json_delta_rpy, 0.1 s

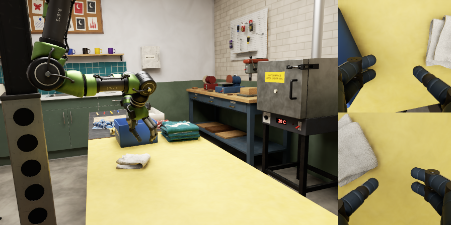R 308 -169 946, 21 -6 -97, 52 -84 17, 46, tips 0 -32 146, 12 31 147, -12 31 147. L 357 95 952, 10 -2 -99, -57 -82 -4, 53, tips 0 35 145, 12 -34 147, -12 -35 147. Base. Camera -110 -1109 1227, 49 86 -17, 86 -50 -4

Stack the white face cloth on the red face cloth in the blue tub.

{"right": {"position": {"x": 7.5, "y": -14.4, "z": -0.2}, "rotation": {"roll": 0.5, "pitch": -0.2, "yaw": -1.8}}, "left": {"grip": 0.41}}
